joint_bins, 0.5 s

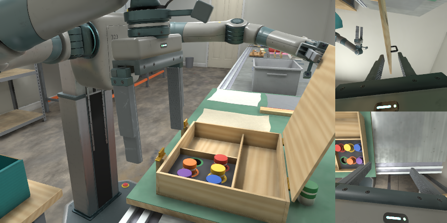R joints 92 65 -71 92 -91 107 -153, 601 -497 257, 9 0 -100, 0 -100 0, 128. L joints 95 25 -113 46 24 63 -88, 842 65 332, 17 -99 0, 95 16 -28, 46. Torso joints 670. Base. Camera 808 -829 447, -46 82 -35, 87 50 1

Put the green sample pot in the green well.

128 128 128 128 128 128 128 255 130 133 129 140 128 122 123 79 128 128 128 128
